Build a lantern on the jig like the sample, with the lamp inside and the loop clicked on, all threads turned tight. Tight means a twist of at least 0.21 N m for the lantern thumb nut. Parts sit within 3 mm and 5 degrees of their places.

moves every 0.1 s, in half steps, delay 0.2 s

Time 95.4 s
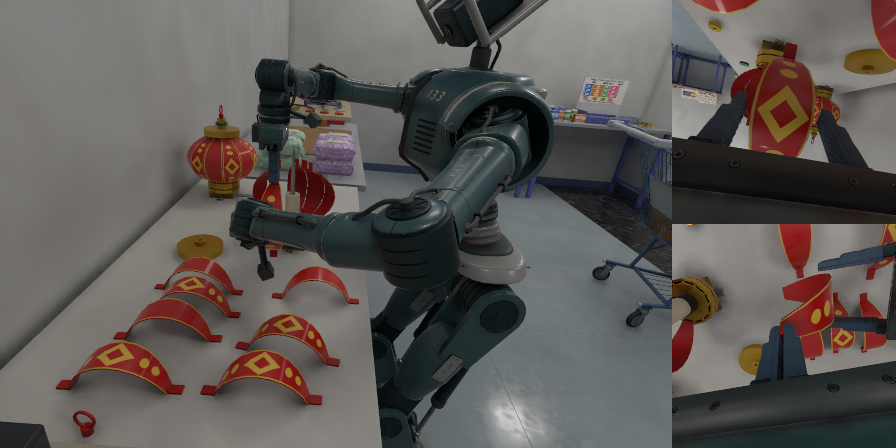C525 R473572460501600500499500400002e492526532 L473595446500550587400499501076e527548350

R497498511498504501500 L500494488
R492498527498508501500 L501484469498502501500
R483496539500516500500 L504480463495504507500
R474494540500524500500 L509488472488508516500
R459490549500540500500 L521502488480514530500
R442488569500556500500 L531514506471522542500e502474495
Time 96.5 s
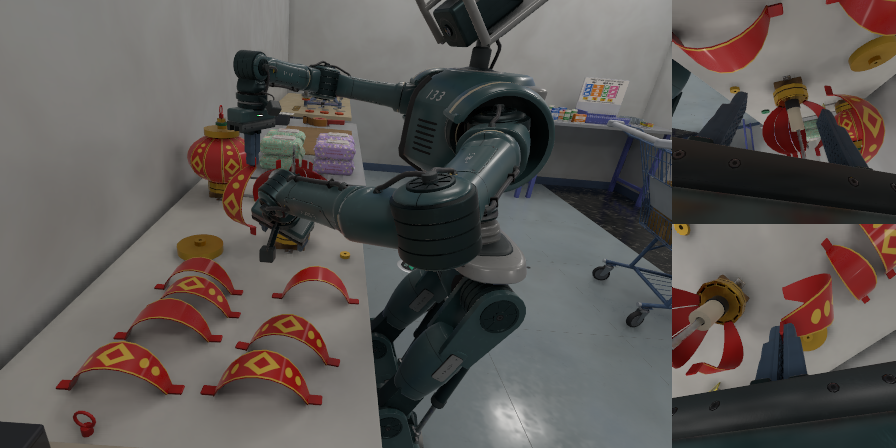C525 R453569488500600500436500423002e496526550 L483597443493575566415461536076e530539346

R473512559500534500500 L528520514461538536500
R471514571500542500500 L526522518457544538500
R467518592501554502500 L520518519459542532500
R468518598501558502500 L517518518460540527500
R477516586500550500500 L518516515460538523500e442486556
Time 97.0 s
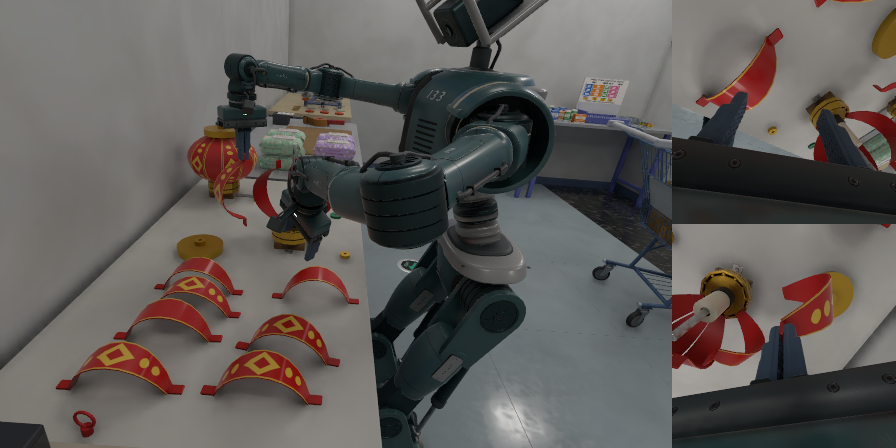C525 R445573507500600500412500453002e499527559 L490602447486590541448458574076e520536353

R486512570500544500500 L530518513457542522500e440482564
R494510563500542500500 L543518510452548520500e435482580
R504510571500550500500 L550518507454546517500e442486581
R515508588500566500500 L542512502465536511500
R523508586500570500500 L531518498476524507500
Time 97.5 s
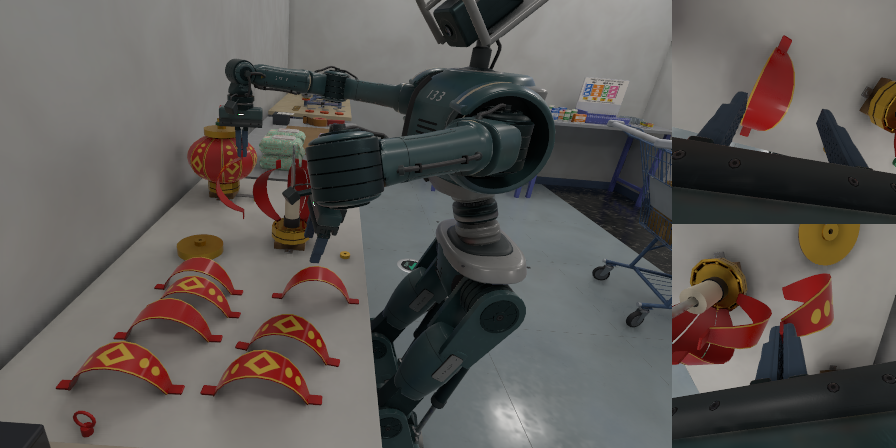C525 R441577527500600500400500495002e504529569 L499607450478597511489486598076e504533371

R527504568500558500500 L519534501482518505500
R530502550500550500500e538498543 L509536500489510501500
R539498545500556500500e543494544 L502520499496504500500
R550492536500564500500
R561484519500570500500
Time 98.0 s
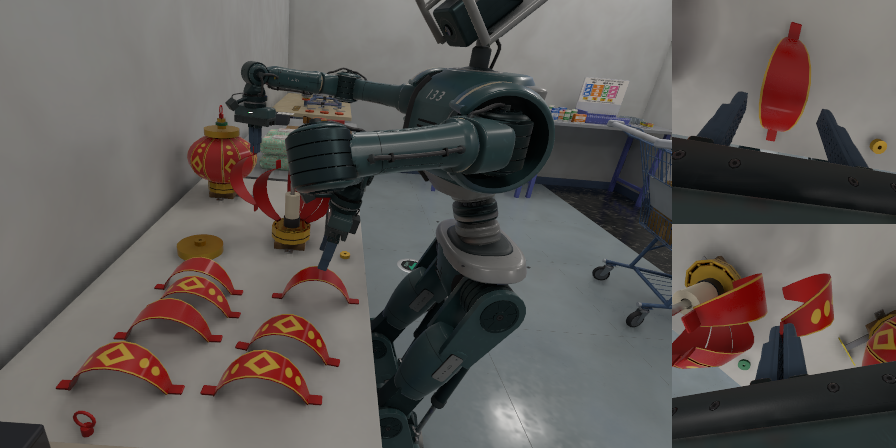C525 R449577544499600500412500548002e515530582 L503613449475597501504500600076e499535380

R558480497500564500500 L500498500
R547482482500548500500
R541490468499534498500
R545496449499526498500
R546504440500518500500
